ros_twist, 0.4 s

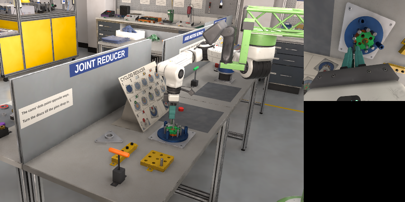R 680 44 947, 0 0 -100, -32 95 0, 10. Base. Camera 363 1418 1570, 27 -89 -36, -95 -31 4

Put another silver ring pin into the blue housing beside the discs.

twist: {linear: {x: -0.002, y: 0.000, z: -0.042}, angular: {x: 0.00, y: 0.00, z: 0.00}}
gripper: {position: 0.000}
cmd_vel: {linear: {x: 0.000, y: 0.000}, angular: {z: 0.000}}
